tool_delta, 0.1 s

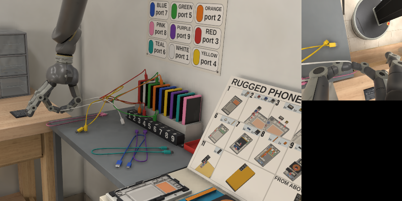R -313 402 1160, -9 99 -12, -91 -14 -40, 0, tips 0 -12 159, 30 103 172, 0 7 161, -30 103 173. Base. Camera 473, 1 29 96, 100 -4 0

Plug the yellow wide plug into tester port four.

R500501500t500504498i500500500m500494497r500500500 B500500500
